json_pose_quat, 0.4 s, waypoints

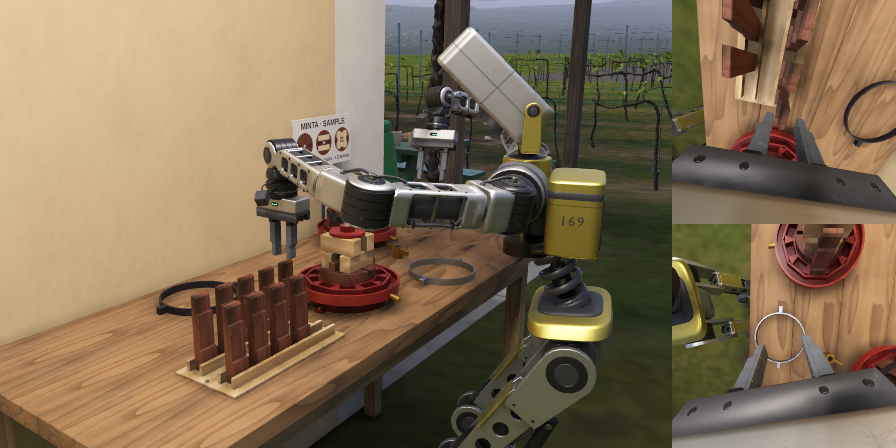R 300 -195 272, 1 32 -95, 100 0 1, 48. L 501 277 182, 0 0 -100, 96 -27 0, 30. Base. Camera -100 1476 598, 36 -90 -26, -93 -37 -1
{"right": {"position": [0.300, -0.195, 0.272], "rotation": [0.111, -0.698, -0.698, -0.115], "gripper": 0.048}, "left": {"position": [0.501, 0.277, 0.182], "rotation": [0.000, 0.797, 0.604, 0.002], "gripper": 0.030}, "base": [0.000, 0.000, 0.000]}

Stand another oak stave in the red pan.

{"left": {"position": [0.501, 0.275, 0.147], "rotation": [0.004, 0.794, 0.608, 0.000]}}
